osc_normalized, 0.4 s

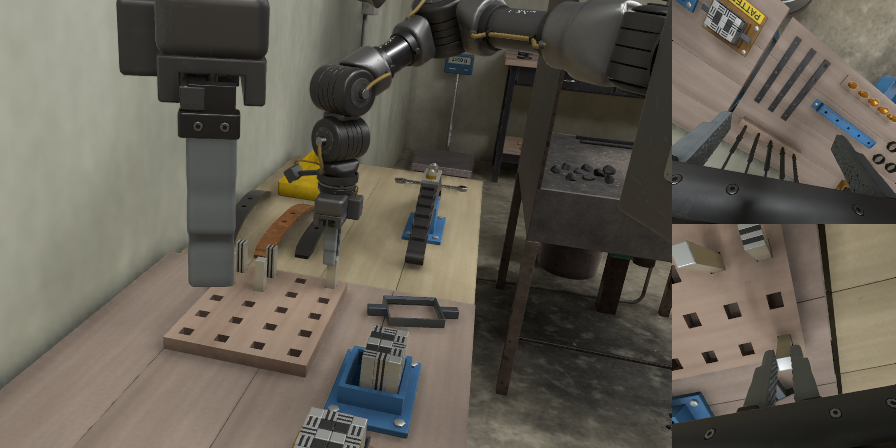R 422 -503 81, 0 0 -100, -38 -93 0, 16. L 613 156 406, 0 0 -100, 0 100 0, 110. Base. Camera 608 494 537, -17 -91 -36, -98 16 8

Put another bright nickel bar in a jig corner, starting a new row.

[-0.002, 0.000, 0.148, 0.000, 0.000, 0.000, 0.78, 0.000, 0.000, 0.000, 0.000, 0.000, 0.000, -1.00, 0.000, 0.000, 0.000]
